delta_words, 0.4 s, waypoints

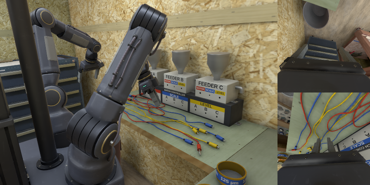R 71 322 863, 42 90 -9, 23 -1 97, 22. L -329 270 1217, -32 91 29, -67 0 -75, 110. Base. Camera 1180, -1 30 96, 100 5 0

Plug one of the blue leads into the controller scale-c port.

R right 54 down 5 near 138 cw 27 L right 0 B500500500
